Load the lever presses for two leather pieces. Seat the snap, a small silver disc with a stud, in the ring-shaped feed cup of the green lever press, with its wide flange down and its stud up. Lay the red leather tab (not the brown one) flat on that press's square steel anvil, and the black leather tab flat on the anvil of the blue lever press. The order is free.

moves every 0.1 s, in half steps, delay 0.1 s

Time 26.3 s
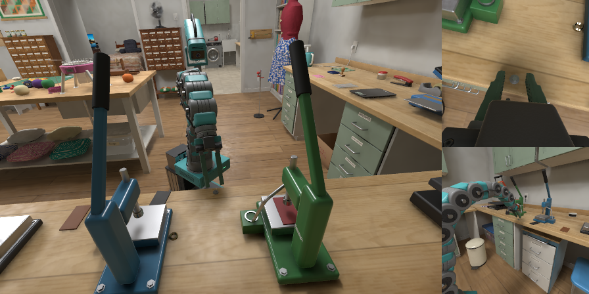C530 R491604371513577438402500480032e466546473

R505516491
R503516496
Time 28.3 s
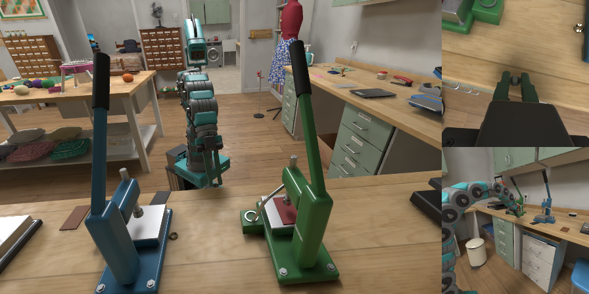C530 R491603371513577437402500480016e466546473

R498496502
hold
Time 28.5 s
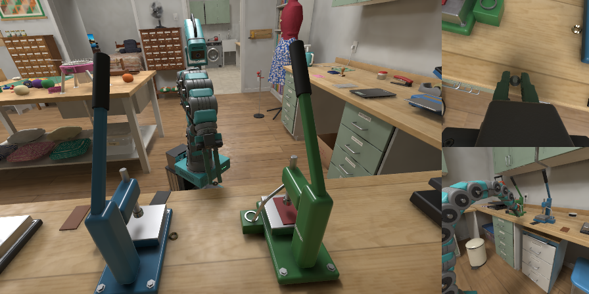C530 R491602371513577437402500480016e466546474

hold
R511486490500498500500
R523474477
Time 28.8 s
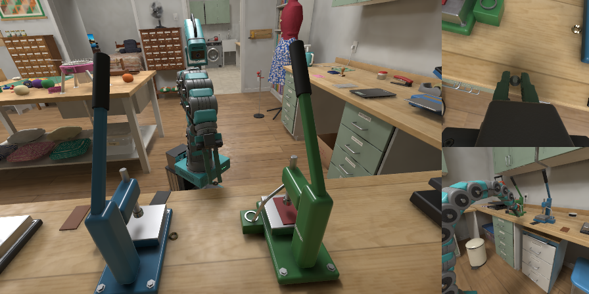C530 R492601370513577438402500479016e467545473

R538470455500498500500
R550474439498496500500
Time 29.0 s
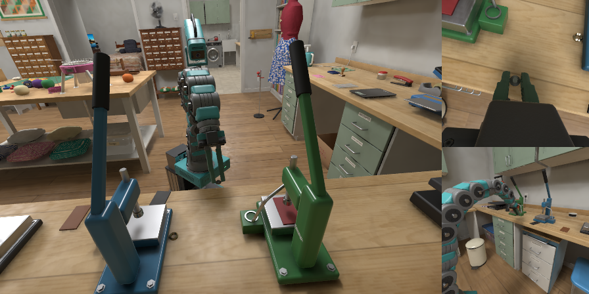C530 R496598366514578439402500479016e470546468

R547480443498496500500
R540484452
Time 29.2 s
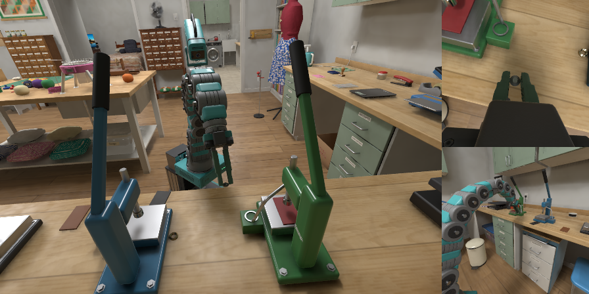C530 R500596361514578439403500477016e473547464

R536482453496496499500
R537486447
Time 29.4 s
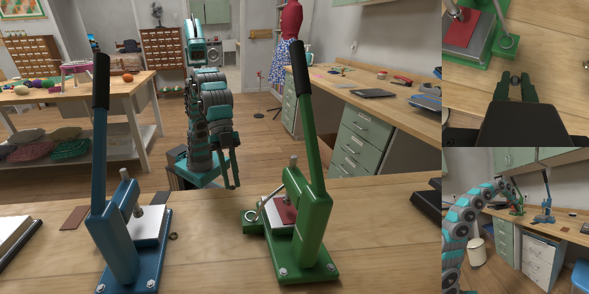C530 R506594354515578439403500476016e478551455

R535498443498498498500
R534508437
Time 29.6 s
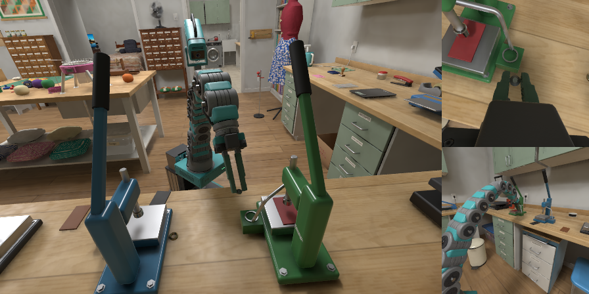C530 R509593348516578439403500475016e482556447

R527520444498498500500
R517528457
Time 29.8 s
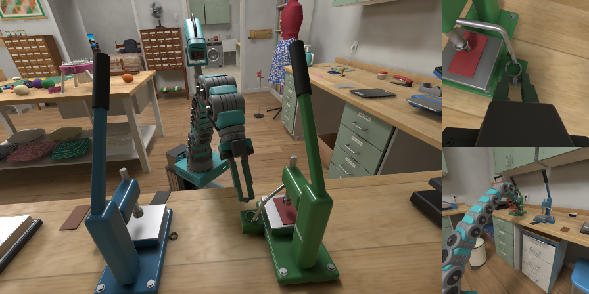C530 R512594343516578439403500475016e484559443

R505522477
R501510494
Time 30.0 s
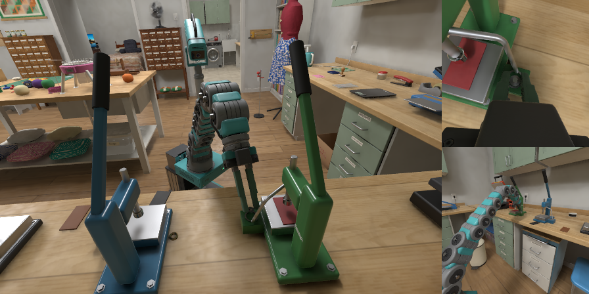C530 R514598338516577439403500474016e487565437

hold
R500498502
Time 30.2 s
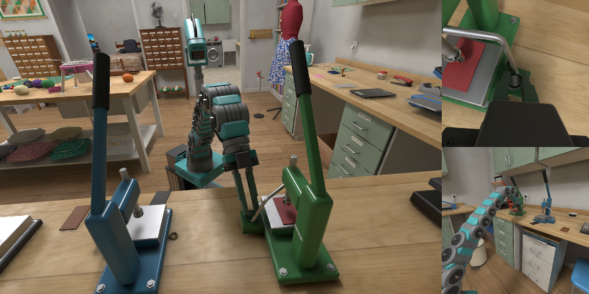C530 R514599338516577439403500474016e487565437

hold
R500500500
R503504496
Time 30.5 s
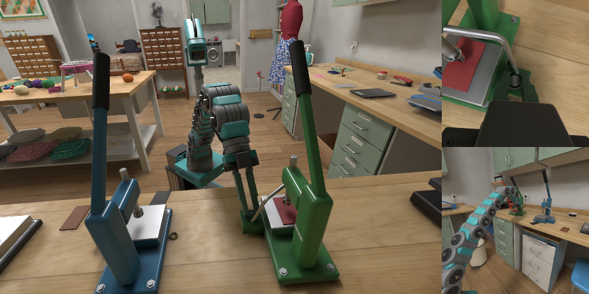C530 R514599338516577439403500474016e487564437

R505508495
R504510497
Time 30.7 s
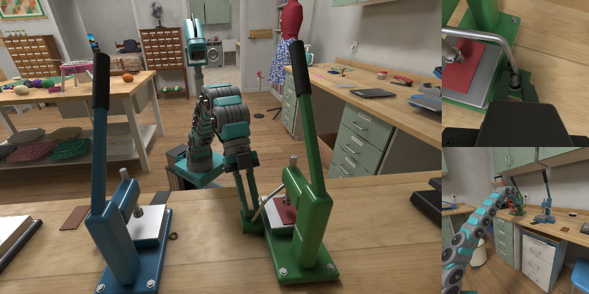C530 R514600337516577439403500474016e487566436

R500506502500500500510
R498502502500500500507
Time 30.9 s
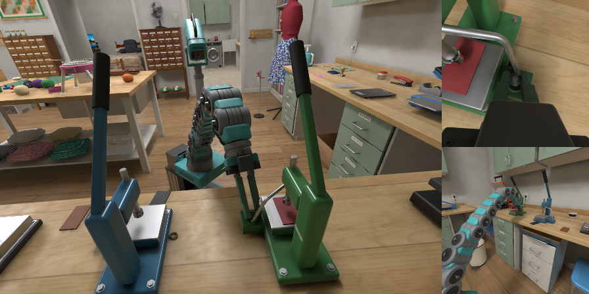C530 R514601337516577438403500474016e487565436

hold
hold
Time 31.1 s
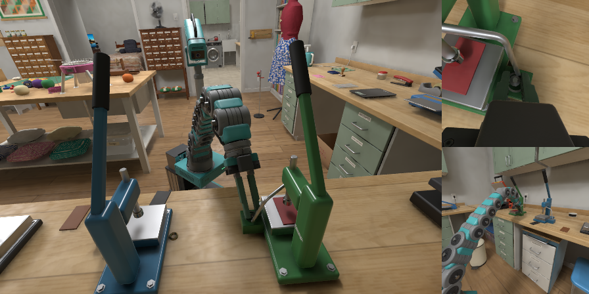C530 R514601337516577438403500474022e487565437

hold
hold
hold
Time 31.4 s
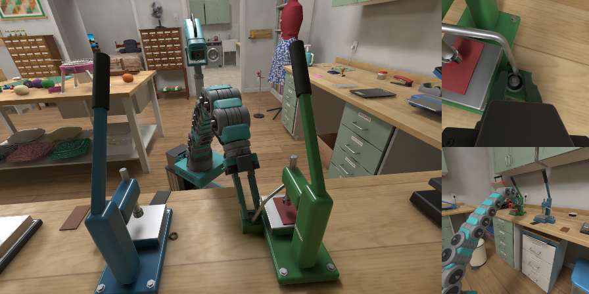C530 R514601337516577438403500475023e487565437

hold
R497486510500500500504
R489472524
